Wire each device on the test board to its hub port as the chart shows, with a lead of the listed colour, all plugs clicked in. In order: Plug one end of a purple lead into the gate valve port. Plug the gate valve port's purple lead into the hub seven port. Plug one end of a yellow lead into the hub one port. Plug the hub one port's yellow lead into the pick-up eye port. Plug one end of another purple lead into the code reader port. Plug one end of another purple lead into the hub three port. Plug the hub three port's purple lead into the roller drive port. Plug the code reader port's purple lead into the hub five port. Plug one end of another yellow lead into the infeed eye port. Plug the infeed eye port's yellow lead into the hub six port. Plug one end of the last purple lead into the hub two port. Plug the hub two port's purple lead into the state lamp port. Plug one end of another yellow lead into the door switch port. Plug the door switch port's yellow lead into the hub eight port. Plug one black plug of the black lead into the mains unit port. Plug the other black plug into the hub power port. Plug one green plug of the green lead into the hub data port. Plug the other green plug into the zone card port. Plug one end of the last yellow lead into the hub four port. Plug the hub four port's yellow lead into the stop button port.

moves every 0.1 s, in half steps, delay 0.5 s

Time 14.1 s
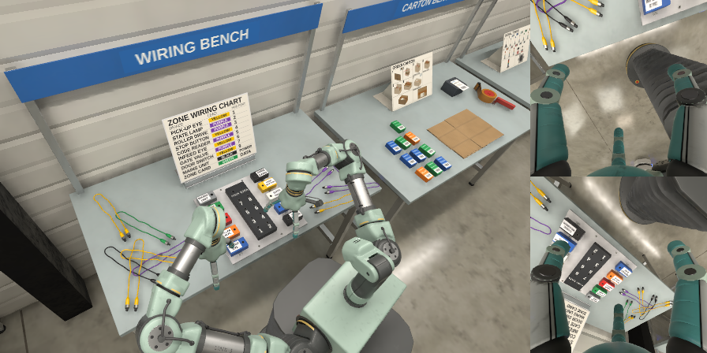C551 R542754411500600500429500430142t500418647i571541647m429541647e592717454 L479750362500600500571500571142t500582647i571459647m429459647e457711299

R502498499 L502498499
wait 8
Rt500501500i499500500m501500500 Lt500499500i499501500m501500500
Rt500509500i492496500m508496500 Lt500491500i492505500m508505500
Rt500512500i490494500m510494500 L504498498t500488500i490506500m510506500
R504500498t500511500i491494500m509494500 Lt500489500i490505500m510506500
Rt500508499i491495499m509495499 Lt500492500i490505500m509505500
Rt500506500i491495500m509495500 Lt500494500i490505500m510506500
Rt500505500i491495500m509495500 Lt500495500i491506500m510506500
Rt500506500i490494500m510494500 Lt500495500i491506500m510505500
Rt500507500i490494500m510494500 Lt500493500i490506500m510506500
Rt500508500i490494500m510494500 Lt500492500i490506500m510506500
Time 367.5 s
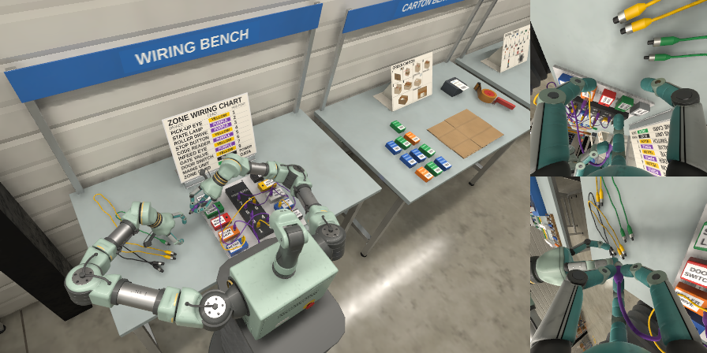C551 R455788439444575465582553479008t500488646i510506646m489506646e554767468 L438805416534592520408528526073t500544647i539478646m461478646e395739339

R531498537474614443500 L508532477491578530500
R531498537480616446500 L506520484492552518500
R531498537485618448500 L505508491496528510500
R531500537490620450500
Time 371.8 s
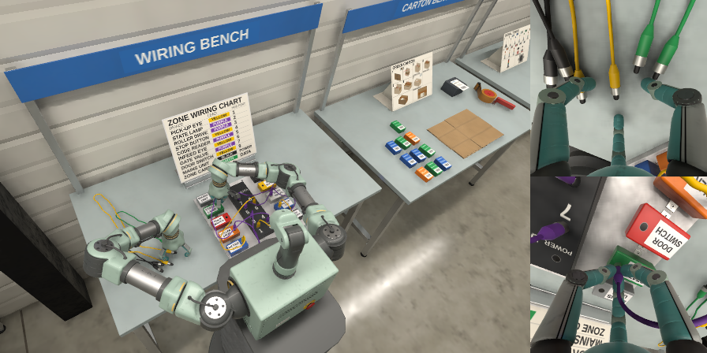C551 R475817465496600502415498447008t500488646i510506646m489506646e547767466 L433831408500600500474500596074t500544647i539478646m461478647e400739355

hold
hold
hold
hold
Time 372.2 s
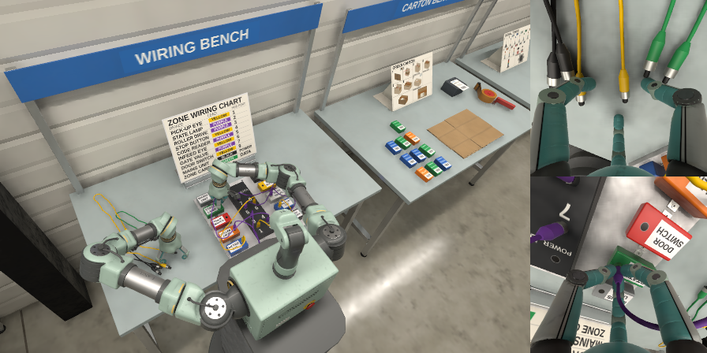C551 R475817465496600502415498447008t500488646i510506646m489506646e547767466 L432831407500600500474500596074t500544647i539478646m461478647e399739354

hold
hold
hold
hold
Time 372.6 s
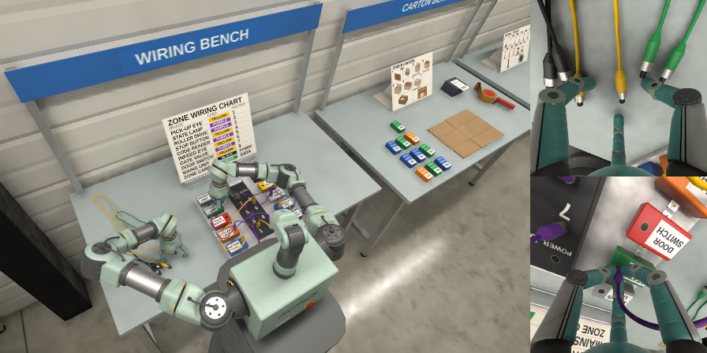C551 R475817465496600502415498447008t500488646i510506646m489506646e547767466 L432831408500600500474500596074t500544647i539478646m461478647e400739355

L502498504500498500500
L502498504500494500500
L503498507500488500500
L503498507500486500500t500496495i496502497m504502496
L503498507500488500500t500491492i490506488m510506488
L502500506500492500500t500489488i489506487m511506487
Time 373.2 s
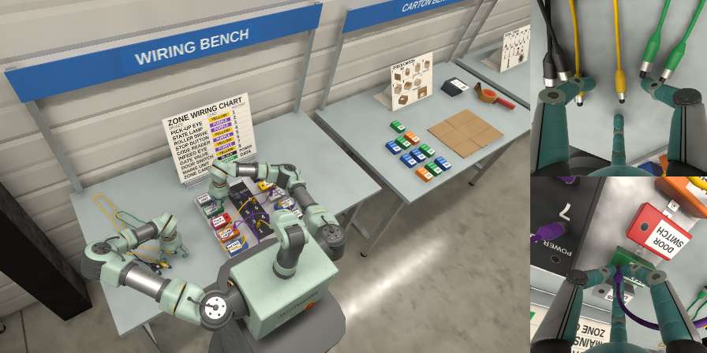C551 R475817465496600502415498447008t500488646i510506646m489506646e547767466 L432831408500600500474500596074t500544647i539478646m461478647e400739355

Lt500488490i491505490m510505490
Li491505496m509505496
L500500500i493504499m507504499
Lt500498500
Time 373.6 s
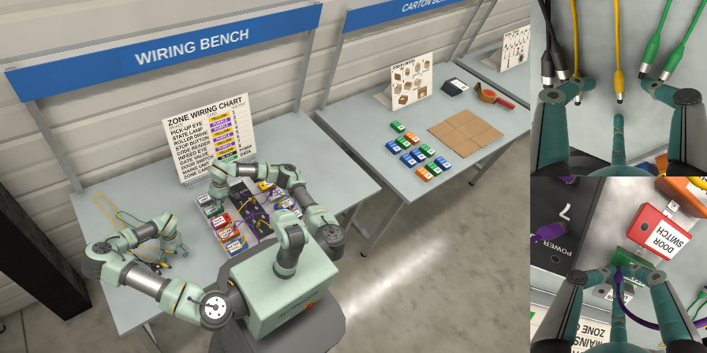C551 R475817465496600502415498447008t500488646i510506646m489506646e547767466 L432831409500600500469500595071t500543646i538478646m462478646e400739355

L502500499t500496500
L502500499t500505502i498501499m502501499
L502500499t500496500i499500500m501501500
L502502499
